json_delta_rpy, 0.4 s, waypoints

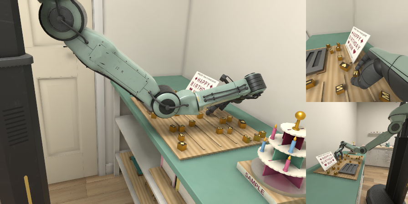R 650 -198 36, -25 50 -83, 89 46 1, 15, tips 19 32 149, 20 81 150, 8 51 87, -13 49 79. Base. Camera -246 -674 452, 68 63 -38, 70 -71 6

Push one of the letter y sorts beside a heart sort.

{"arm": {"position": {"x": 0.5, "y": -2.0, "z": 3.7}, "thumb": {"thumb_x": 0.2, "thumb_y": -0.5, "thumb_z": 0.0}, "index": {"index_x": -0.1, "index_y": -0.2, "index_z": -0.1}, "middle": {"middle_x": -0.7, "middle_y": 1.1, "middle_z": 3.1}, "ring": {"ring_x": 0.0, "ring_y": 0.0, "ring_z": 0.9}}, "base": {"forward": 0.1, "left": 0.0, "turn_left": 0.0}}
